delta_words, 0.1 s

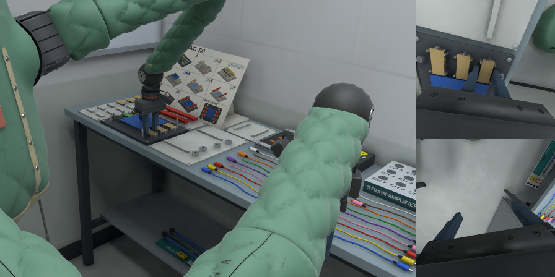R 209 428 637, 0 100 0, 19 0 98, 110. L -178 645 1568, 0 100 0, -69 0 -72, 31. Base. Camera 1500, 2 39 92, 100 -5 0

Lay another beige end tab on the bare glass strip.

R right 0 L left 1 up 22 away 2 tipaway 0 open 5
